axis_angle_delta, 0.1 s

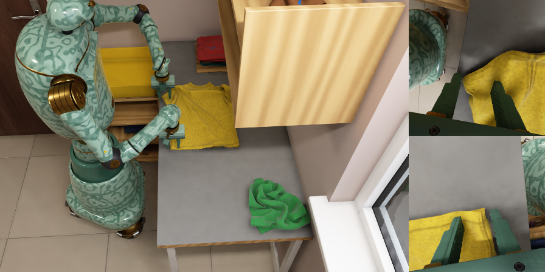R 398 -160 814, 0 0 -100, -100 6 0, 36. L 374 152 816, 1 0 -100, 100 -5 1, 39. Base. Camera 430 -1213 2193, 6 62 -78, 99 -10 0

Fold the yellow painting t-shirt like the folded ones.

right position: 0.0 0.0 -0.3; gripper: 3.3
left position: 0.0 0.0 0.0; rotation: 0.13 0.98 -0.14 0.1; gripper: 3.6
base: 0.0 0.0 0.0
